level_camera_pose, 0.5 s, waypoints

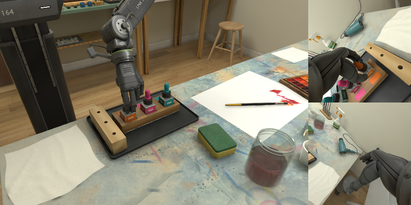R -298 93 316, 0 100 0, 63 0 -77, 81, tips 13 -10 103, 18 89 104, 3 90 105, -11 90 102, -24 88 86. L -78 360 505, -1 100 2, -37 -2 93, 36, tips 12 -15 104, 20 -64 105, 5 -64 106, -8 -35 52, -19 -33 47. Base. Camera 442, 0 57 82, 100 1 0
R426523329500600500563500423081t500500500i500500500m500500500r500500500l500500500 L480590376499600502463498593036t500500500i500500500m500500500r500500500l500500500 B500500500

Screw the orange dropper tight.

R425523329500600500563500423081 L480590375499600500401499513036i500499500r500500502l500500502
